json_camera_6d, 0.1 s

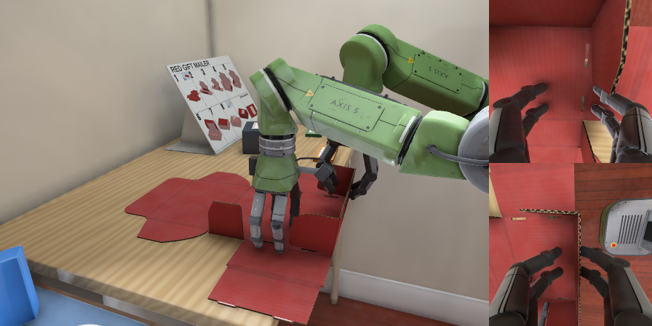R 196 46 703, -6 92 39, 92 20 -33, 23, tips 18 -20 146, 18 19 146, -18 20 146, -18 -20 146. L 58 121 643, 3 93 36, -38 34 -86, 70, tips 18 43 147, 18 -43 146, -18 -43 147, -18 43 146. Base. Camera 357, -3 -94 -35
{"right": {"position": [0.196, 0.046, 0.703], "rotation": [0.384, -0.338, 0.859, 0.921, 0.198, -0.334], "gripper": 0.023, "thumb": [0.018, -0.020, 0.146], "index": [0.018, 0.019, 0.146], "middle": [-0.018, 0.020, 0.146], "ring": [-0.018, -0.020, 0.146]}, "left": {"position": [0.058, 0.121, 0.643], "rotation": [0.925, 0.111, -0.362, -0.378, 0.339, -0.862], "gripper": 0.070, "thumb": [0.018, 0.043, 0.147], "index": [0.018, -0.043, 0.146], "middle": [-0.018, -0.043, 0.147], "ring": [-0.018, 0.043, 0.146]}, "base": [0.000, 0.000, 0.000]}

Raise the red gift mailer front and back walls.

{"right": {"position": [0.187, 0.045, 0.706], "rotation": [0.380, -0.338, 0.861, 0.925, 0.160, -0.346], "gripper": 0.031, "thumb": [0.018, -0.029, 0.146], "index": [0.018, 0.024, 0.145], "middle": [-0.018, 0.024, 0.145], "ring": [-0.018, -0.029, 0.146]}, "left": {"position": [0.061, 0.131, 0.646], "rotation": [0.923, 0.104, -0.371, -0.384, 0.332, -0.862], "gripper": 0.074, "thumb": [0.018, 0.043, 0.147], "index": [0.018, -0.048, 0.147], "middle": [-0.018, -0.043, 0.147], "ring": [-0.018, 0.038, 0.147]}, "base": [0.000, 0.000, 0.000]}
